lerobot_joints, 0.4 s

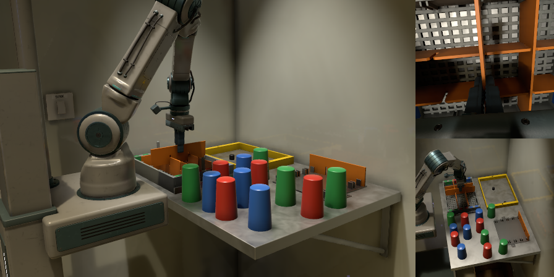R joints -147 -31 -110 132 -39 42 64, 376 168 92, -1 6 -100, -1 100 6, 3. Torso joints 572. Base. Camera -288 -1002 413, 54 81 -21, 83 -56 -3
{"j1.pos": -147.1, "j2.pos": -30.7, "j3.pos": -110.1, "j4.pos": 132.1, "j5.pos": -39.5, "j6.pos": 42.1, "j7.pos": 63.9, "grip.pos": 3, "t1.pos": 571.6, "forward.pos": 0.0, "left.pos": 0.0, "turn_left.pos": 0.0}

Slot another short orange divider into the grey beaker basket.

{"j1.pos": -151.6, "j2.pos": -29.4, "j3.pos": -112.5, "j4.pos": 131.6, "j5.pos": -40.7, "j6.pos": 43.8, "j7.pos": 67.6, "grip.pos": 0, "t1.pos": 571.6, "forward.pos": 0.2, "left.pos": 0.0, "turn_left.pos": 0.0}
